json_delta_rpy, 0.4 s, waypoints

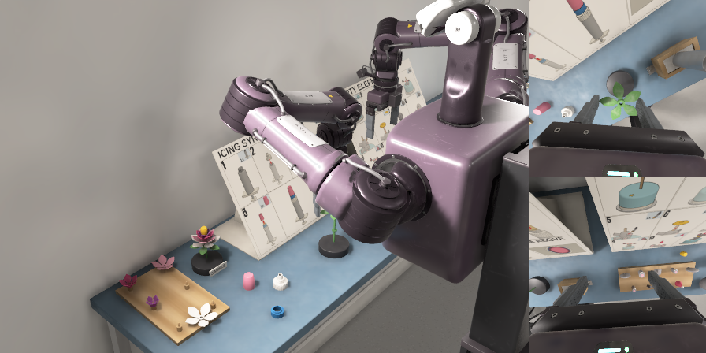R 478 -388 197, 0 0 -100, 3 -100 0, 110. L 372 -39 128, 0 0 -100, -56 -83 0, 66. Base. Camera -390 903 922, 63 -59 -50, -70 -72 -3

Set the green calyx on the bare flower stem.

{"right": {"position": {"x": 0.3, "y": 0.4, "z": -0.4}}, "left": {"position": {"x": 1.0, "y": -1.3, "z": -11.0}, "rotation": {"roll": 0.1, "pitch": 0.2, "yaw": -0.5}, "grip": 0.58}, "base": {"forward": -0.2, "left": 0.0, "turn_left": 0.0}}
